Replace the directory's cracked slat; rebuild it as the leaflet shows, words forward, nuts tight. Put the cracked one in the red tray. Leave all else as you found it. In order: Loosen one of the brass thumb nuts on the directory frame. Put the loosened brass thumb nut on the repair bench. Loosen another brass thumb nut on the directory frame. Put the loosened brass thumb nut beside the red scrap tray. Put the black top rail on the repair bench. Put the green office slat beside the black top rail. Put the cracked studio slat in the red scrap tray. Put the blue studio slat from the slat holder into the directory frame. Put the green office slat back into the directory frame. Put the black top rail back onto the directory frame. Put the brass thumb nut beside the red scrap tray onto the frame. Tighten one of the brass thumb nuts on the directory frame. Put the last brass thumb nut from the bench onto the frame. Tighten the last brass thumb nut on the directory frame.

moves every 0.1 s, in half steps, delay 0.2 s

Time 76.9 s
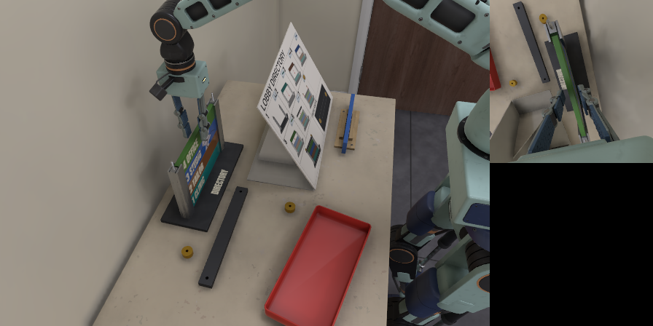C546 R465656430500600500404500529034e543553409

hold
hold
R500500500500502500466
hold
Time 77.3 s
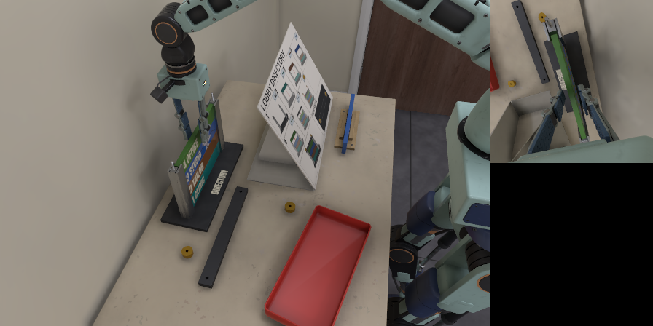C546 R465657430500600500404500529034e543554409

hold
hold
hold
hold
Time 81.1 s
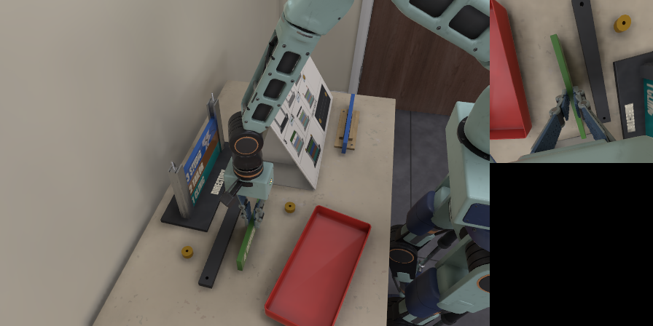C546 R497693389500600500404500529011e542549389

hold
hold
hold
R500500500500500500521
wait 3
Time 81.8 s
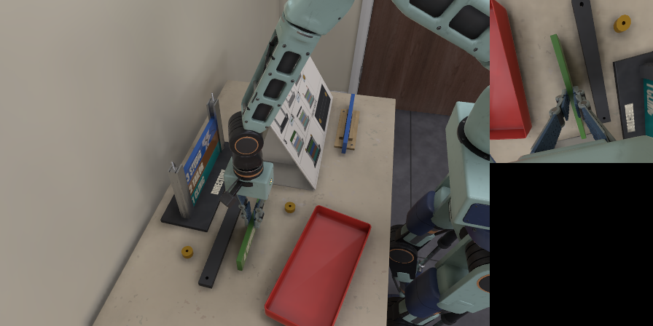C546 R497693389500600500404500529013e542549389

hold
hold
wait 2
R500482500
R500460500
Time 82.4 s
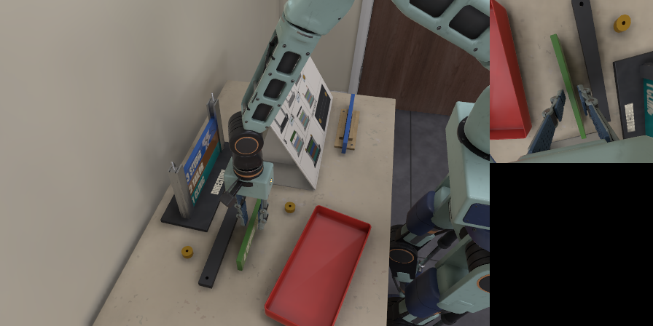C546 R497693389500600500404500529032e542549389

R500440500
R498428501
R493412508
R488402516
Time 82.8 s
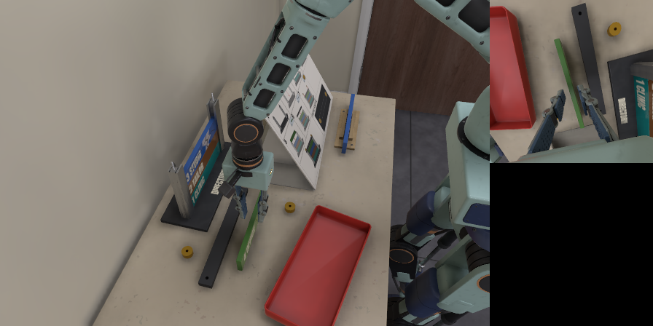C546 R497683389500600500404500529032e546543390

R480402525
R471408534
R460418547
R451428559
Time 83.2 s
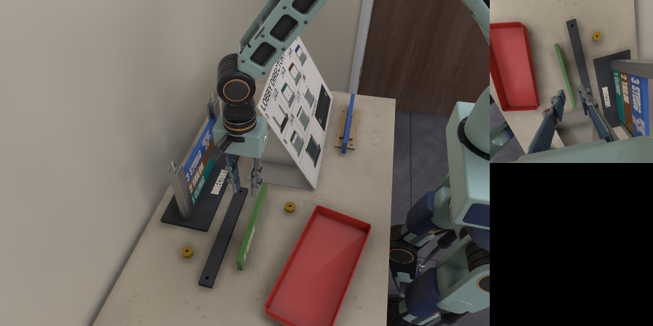C546 R494662393500600500404499529032e556532392

R444444568
R441458574
R436472579
R434482583
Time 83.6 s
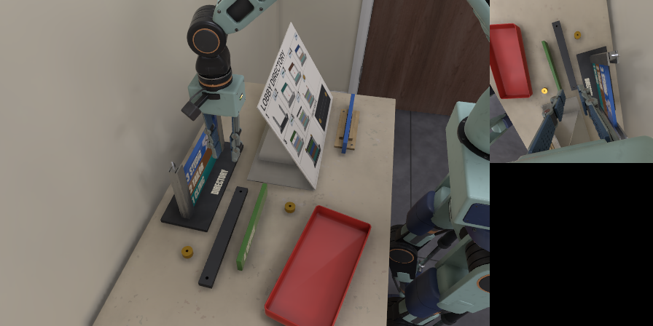C546 R484647406500600500404500529032e558531397

R434492580
R443500570
R457506554
R474510535
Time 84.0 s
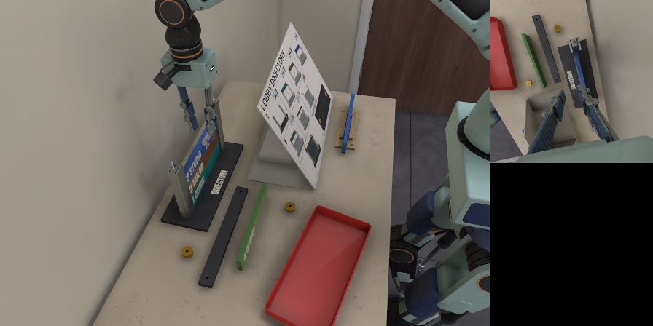C546 R470643423501600500404501529032e550541405

R486508517
R496502505
hold
hold
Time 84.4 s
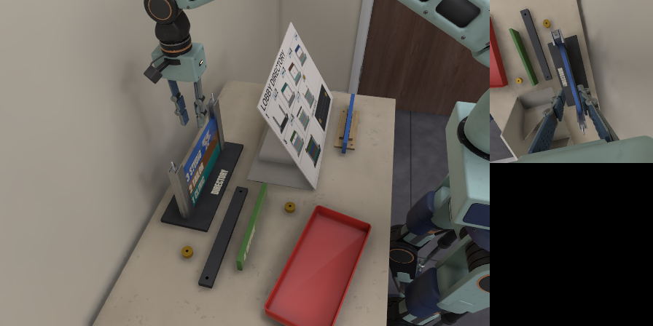C546 R465645430501600500404501529032e545550410

hold
hold
hold
R500518500
R500536500
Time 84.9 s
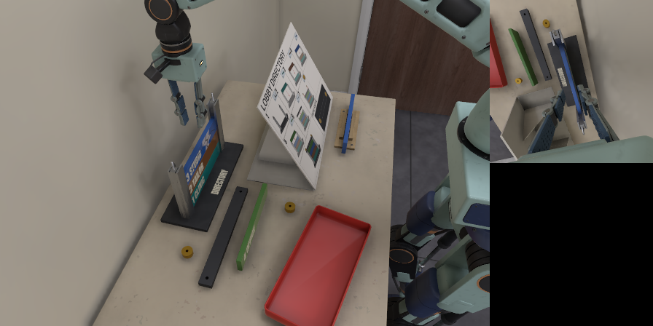C546 R465645430500600500404500529032e546549409

R500546500
R500548500
R500550500
R500552500
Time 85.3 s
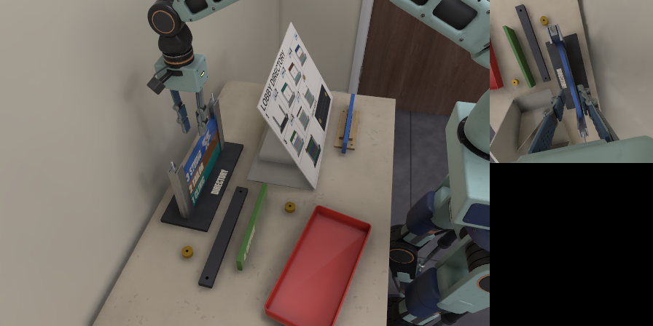C546 R465653430500600500404500529032e544552410

R500548500e488518495
R502542499
R499532498
R500526500
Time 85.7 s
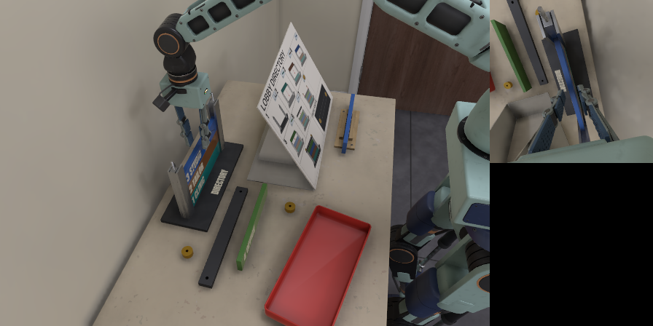C546 R465663430500600500404500529032e541556410

hold
R500502500
hold
R500500500500500500468
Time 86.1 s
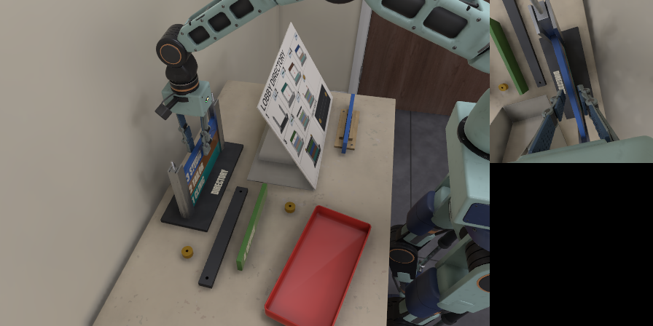C546 R464668430500600500404500529032e540559410

hold
hold
hold
hold
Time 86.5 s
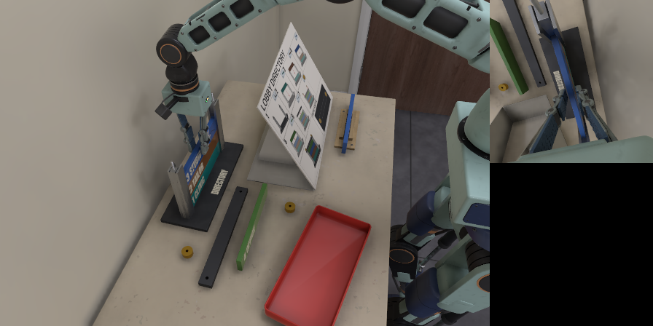C546 R464668430500600500404500529016e540559410

hold
hold
hold
hold
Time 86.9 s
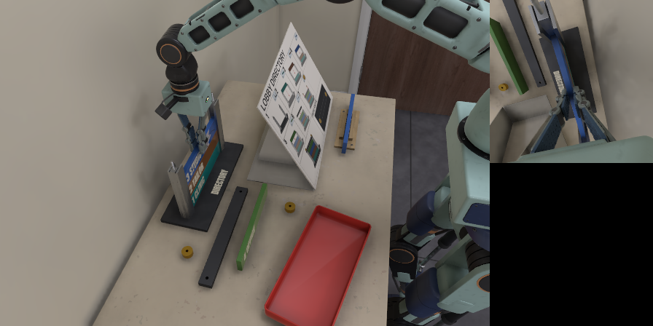C546 R464668430500600500404500529011e540559410

hold
R500480500
R500460500
R500442500
R500436500
R500432500
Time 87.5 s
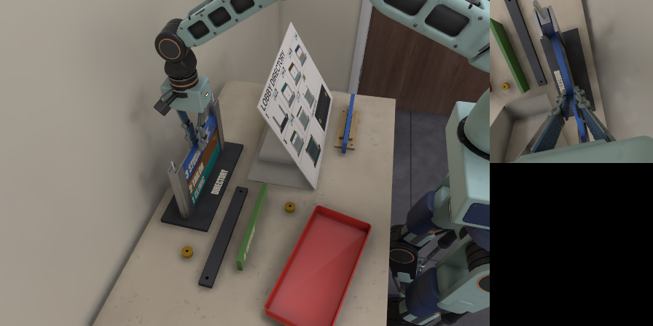C546 R464664430500600500404500529011e541557410

R500432500
R500432500
R501428497
R506424483
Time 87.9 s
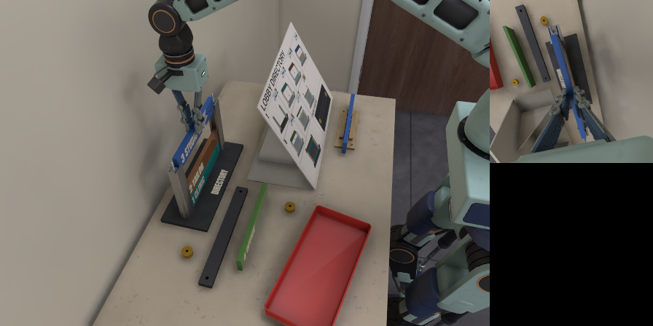C546 R465649430500600500404500529011e545550409

R512422464500502500500
R526442440500504500500
R539466419499504498500
R548486409499504498500
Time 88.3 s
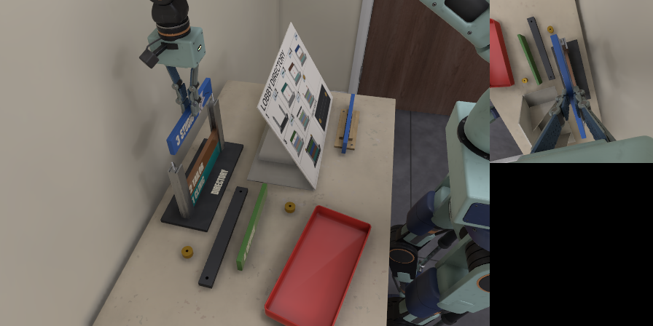C546 R466633426500600500405499530011e549543406

R552496407500506500500
R557500409500506500500
R563500412499506498500
R568504417499506498500
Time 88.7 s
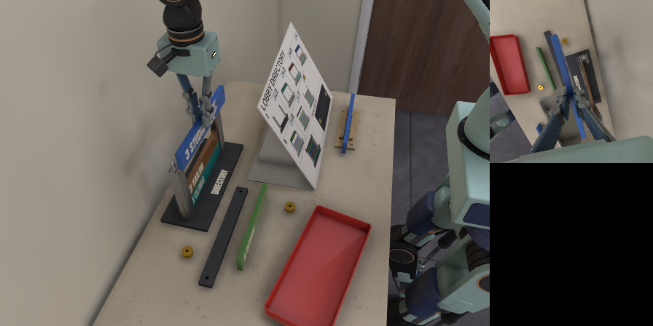C546 R476628407499600500406499534011e559530397

R572508419499506498500
R575512422499506498500
R578516427499506498500
R579522433499506498500
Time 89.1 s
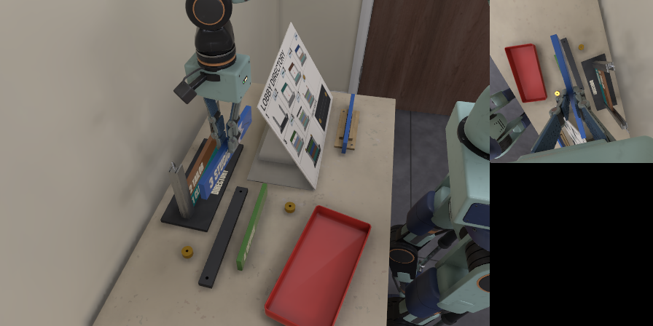C546 R490629388499600501408499538011e570521389

R582528438499506498500
R585536444499506498500
R584542449499506498500
R579554456499506498500
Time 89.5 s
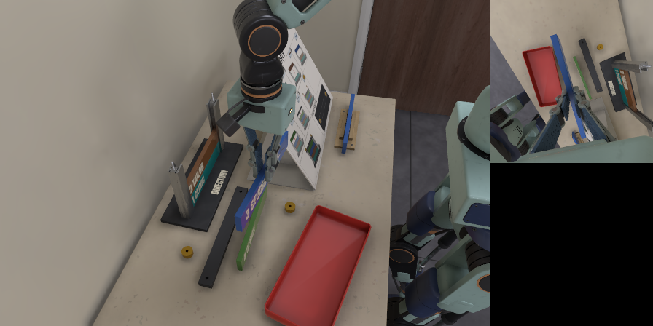C546 R508635373499600500409499543011e580515384

R574564461499504498500
R567576468499504498500
R555584476500504500500
R541590484500504500500
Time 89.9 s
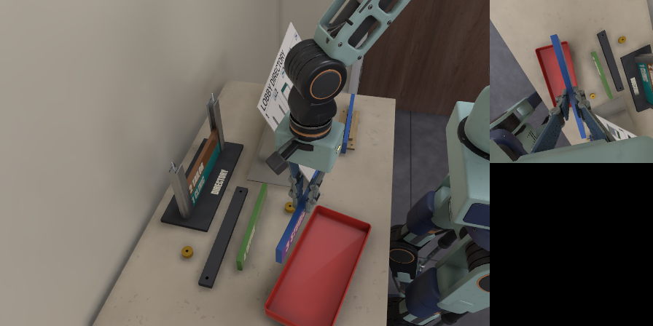C546 R526647363500600500411500546011e584514380

R526588490
R515570494
R506546499
R502522499
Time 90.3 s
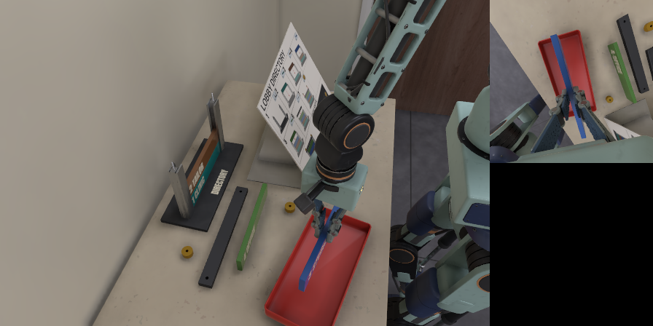C546 R535666358500600501413500549011e573519375

R500506500
hold
hold
hold
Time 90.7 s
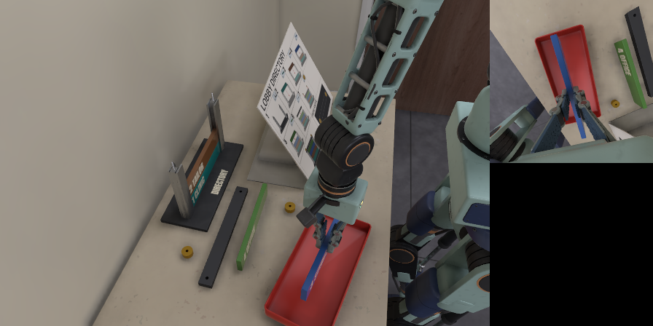C546 R536673358500600501413499549011e569523373

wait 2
R497518499
R496540500497502499500
R496558500499504498500
R496566500500504500500
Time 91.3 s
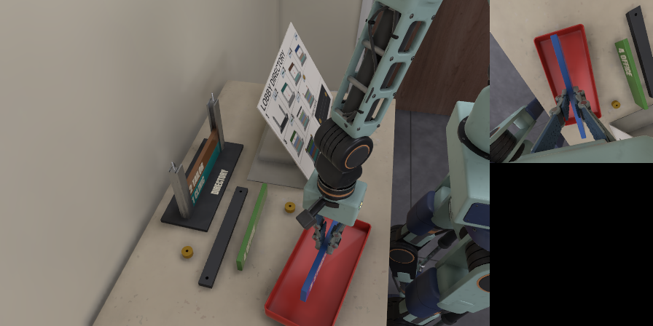C546 R535675358500600500413500549011e567524372

R497560499
R500546500
R500532500
R500524500
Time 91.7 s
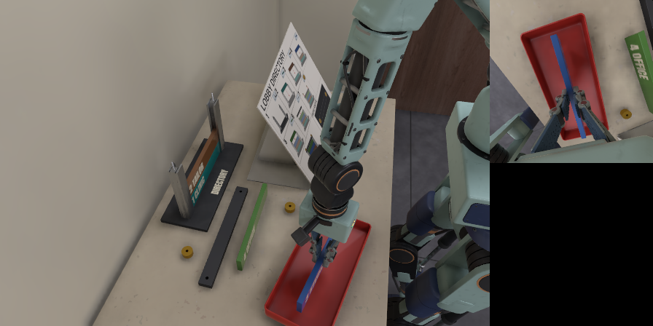C546 R534689358500600500414500551011e557534368

R500514500
R500504500
hold
hold
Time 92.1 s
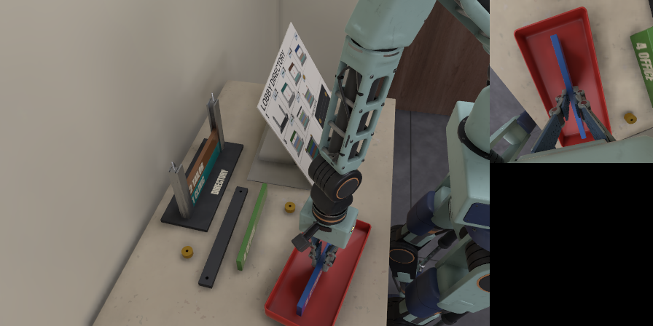C546 R534692358500600500414500551011e553538366

R500500500
hold
hold
hold
R500500500500500500521
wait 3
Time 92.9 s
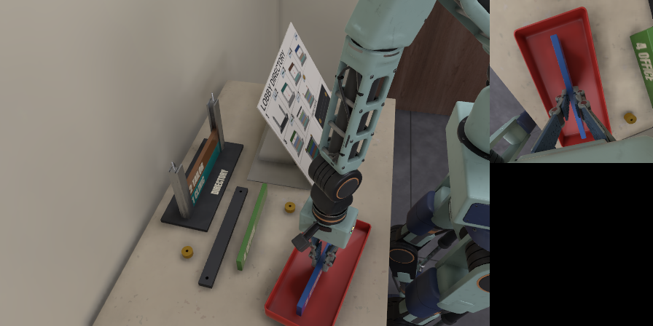C546 R534692358500600500414500551013e554537366

hold
hold
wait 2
R500484500
R500468500
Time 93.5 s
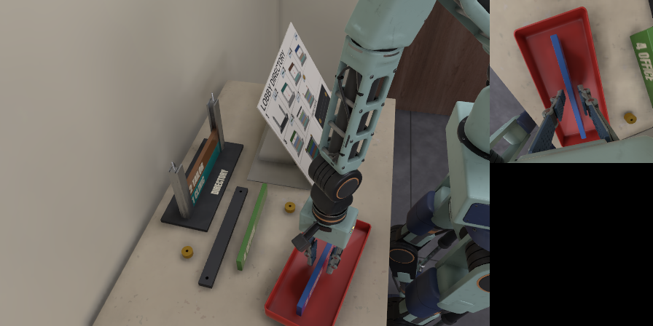C546 R534692358500600500414500551032e553537366

R502458503
R504460511
R510466535
R518472561500498500500
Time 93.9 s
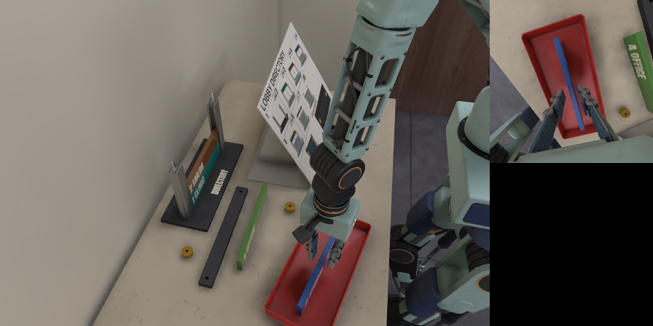C546 R535685359500600500414500551032e558533368

R527478581500496500500
R529482594500496500500
R531486597500496500500
R531490597500494500500
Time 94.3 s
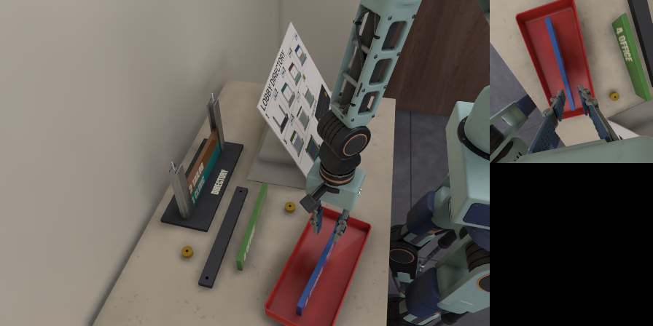C546 R539679373500600500413500549032e563526378

R532492599500492500500
R531494597502492499503
R529496598502494499500
R529496598502494499500
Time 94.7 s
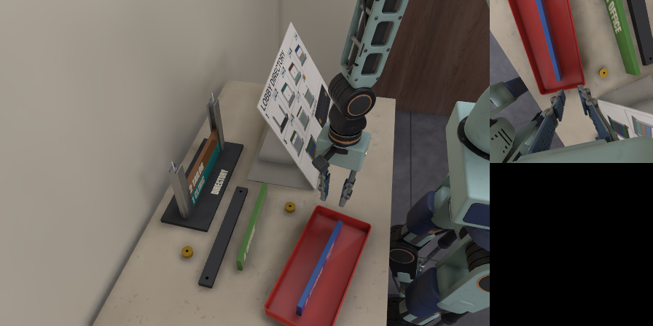C546 R546677395499600499410500545032e568523395

R530496600502492499500
R531496597502492499500
R529496598500494500500
R530498600500494500500
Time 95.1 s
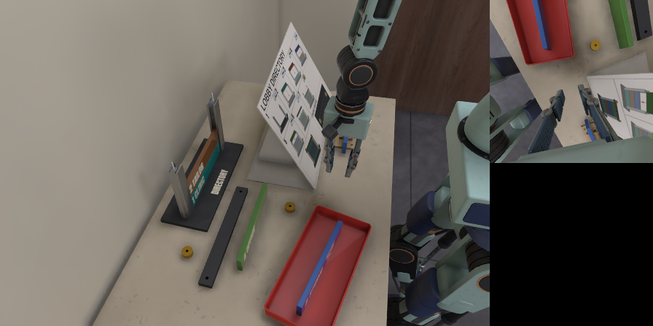C546 R553676416500600499408500539035e575522412

R531498602502494499500
R532500599503494501500
R528500596503494501500
R530500600502494499500e546512545
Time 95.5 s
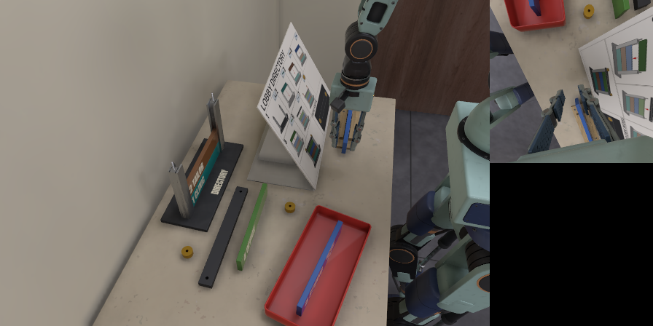C546 R560676438500600499406500535035e586523427

R530500600500494500500e546516545
R531500597e547518543
R529502594503496501500e540520539
R526504584
